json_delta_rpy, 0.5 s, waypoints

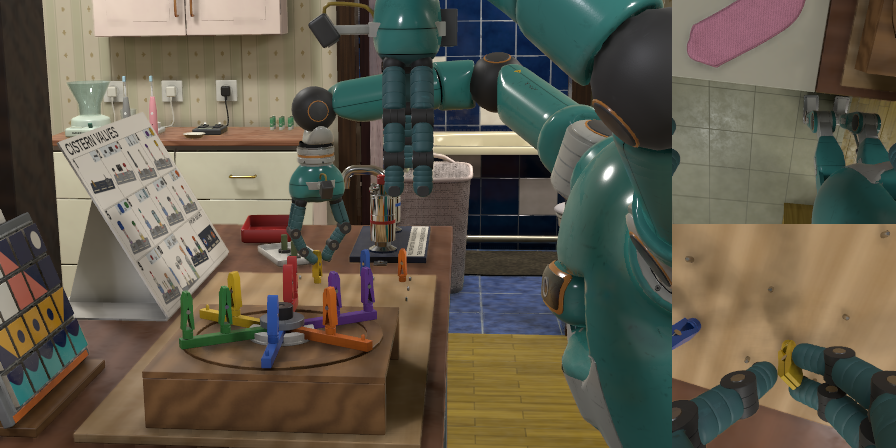R 482 -477 62, -1 0 -100, 94 33 -1, 8, tips 0 -13 145, 12 13 147, -12 10 147. L 344 296 324, 0 0 -100, 0 -100 0, 126, tips 0 75 145, 12 -74 147, -12 -74 147. Base. Camera 353 1223 466, 6 -98 -20, -100 -6 -2

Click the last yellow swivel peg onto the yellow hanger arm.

{"right": {"rotation": {"roll": 0.0, "pitch": 0.0, "yaw": 0.5}, "grip": 0.00, "thumb": {"thumb_x": 0.0, "thumb_y": 15.4, "thumb_z": -6.2}, "index": {"index_x": 0.0, "index_y": -12.6, "index_z": -4.3}, "middle": {"middle_x": 0.0, "middle_y": -12.6, "middle_z": -5.0}}, "left": {"position": {"x": 0.0, "y": 0.0, "z": -0.1}}}
